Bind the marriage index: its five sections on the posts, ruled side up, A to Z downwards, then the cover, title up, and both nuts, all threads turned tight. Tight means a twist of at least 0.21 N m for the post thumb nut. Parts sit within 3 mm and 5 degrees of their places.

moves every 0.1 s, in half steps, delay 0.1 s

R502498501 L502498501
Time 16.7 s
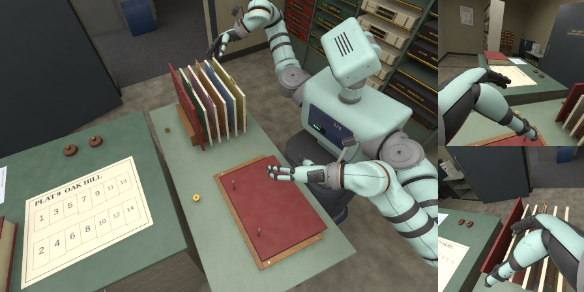C551 R486615451438553442452533581081t513490603i518589604m503590605e550618517 L534637341459553574590512541081t513510603i518411604m503411605e622654275

R504492501e506492499 L502492501e504490501
R505482503e522472499 L504480501e513470503
R507470502e531454501 L507468502e520452505
R509456504499500502500e531442499 L507458502499500502500e520442507
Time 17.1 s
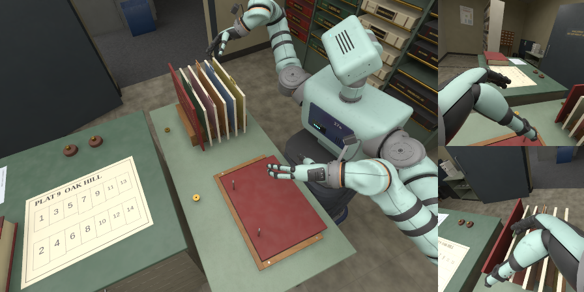C551 R486613451439553442452533581081t513490603i518589604m503590605e553616517 L534634341459553574590512541081t513510603i518411604m503411605e623650275

R507448504e526436498 L507450502e516440508
R502448501e518436498 L504448501e513442509
R500454500e512440497 L500452500e510448508
R500458500e510446500 L498458499e508452508
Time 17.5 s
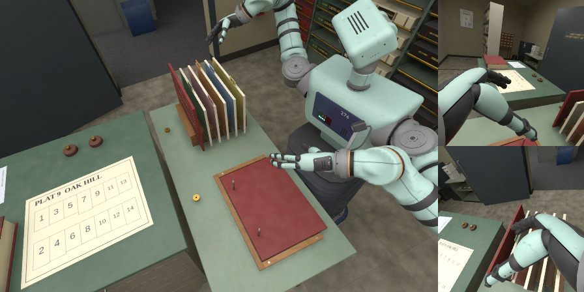C551 R487601451438553442452533581081t513490603i518589604m503590605e559602516 L535623342459553574590513541081t513510603i518411604m503411605e627637277

R500458500e510448500 L500460500e508454506
R502462500e508450500 L502460501e508458506
R504462501e508450500 L504460501e508458506
R502460501e508450500 L502460500e508458506
